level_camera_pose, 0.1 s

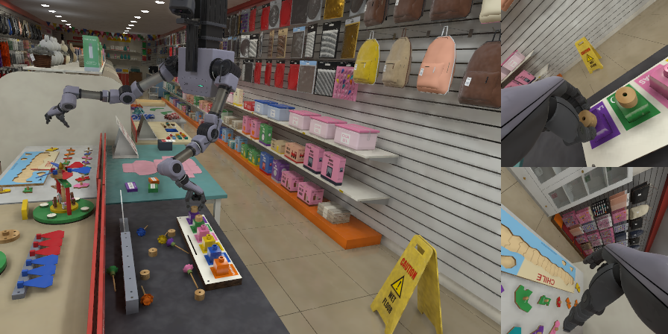R -1140 417 2009, -13 82 56, -99 -16 1, 96, tips 15 -12 123, 26 105 124, 5 106 125, -16 106 122, -40 102 103. L -209 650 1442, 0 100 0, -91 0 -41, 31, tips 15 -22 124, 22 -68 125, 5 -69 126, -11 -40 66, -27 -38 59. Base. Camera 745, 2 28 96, 100 -8 0
R215604752487582556401484501096t500500500i500500500m500500500r500500500l500500500 L448662611500600500409500459031t500500500i500500500m500500500r500500500l500500500 B500500500

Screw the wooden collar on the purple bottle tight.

R215604753 L447663611500600500400500508010t503468489i499514495m500514494r500500498l500500497
